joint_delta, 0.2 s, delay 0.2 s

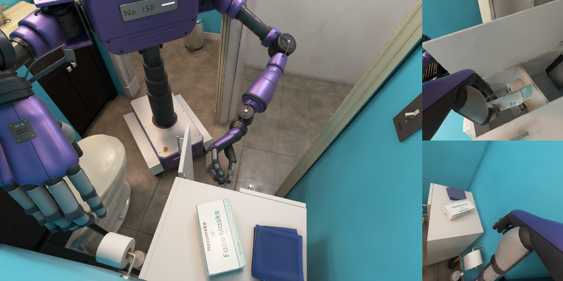R joints 86 54 -46 104 65 -98 38, 805 -461 645, 0 0 -100, 100 0 0, 168, tips 26 -18 216, 37 182 218, 7 183 219, -22 184 213, -49 181 180. L joints 67 36 -91 96 -26 -3 12, 846 -11 234, 87 -36 -33, 38 92 0, 9, tips 26 -63 217, 37 -101 219, 7 -97 218, -21 -94 213, -48 -98 191. Torso joints 346. Camera 1172 -318 1186, -47 32 -82, 52 86 3

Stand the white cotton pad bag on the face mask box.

R500500500502499501501500 L650535407587576460537491t500489497i499509497m500501499r500501499
